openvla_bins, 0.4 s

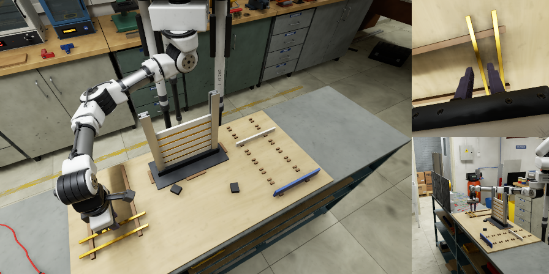R -279 254 616, 1 65 76, 44 67 -59, 26. Base. Camera 695, -2 -66 -75

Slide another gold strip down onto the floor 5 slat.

128 141 143 128 129 127 0 128 128 128
